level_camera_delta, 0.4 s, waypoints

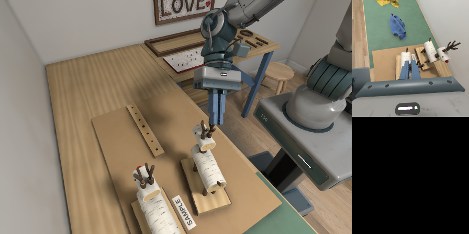R 101 334 309, -2 70 -71, -92 -30 -27, 6. Camera 619, 0 72 69, 100 -1 0

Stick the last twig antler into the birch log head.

R500501500501501501510
